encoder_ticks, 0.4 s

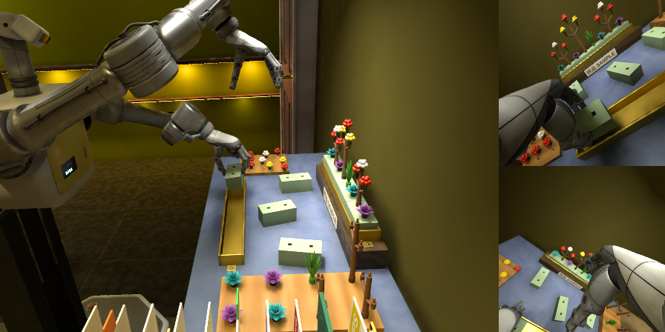R joints 111 32 -64 70 -105 94 -119, 648 67 380, 0 0 -100, 100 0 0, 104, tips 9 -10 133, 25 112 135, 7 113 135, -11 113 131. L joints 46 47 -53 137 23 -100 77, 567 145 80, 14 0 -99, -99 0 -14, 46, tips 13 -18 134, 26 -81 135, 7 -81 135, -11 -47 60. Torso joints 629. Base. Camera 640 -918 586, -2 91 -42, 100 0 -5
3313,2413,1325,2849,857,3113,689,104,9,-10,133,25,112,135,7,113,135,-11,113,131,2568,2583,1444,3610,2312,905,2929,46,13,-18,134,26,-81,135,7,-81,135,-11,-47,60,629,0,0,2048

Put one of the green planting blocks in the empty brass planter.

3313,2413,1325,2849,857,3113,689,104,9,-10,133,25,112,135,7,113,135,-11,113,131,2550,2589,1447,3607,2297,925,2932,31,15,-35,131,25,-72,134,6,-72,133,-11,-46,60,629,0,0,2048
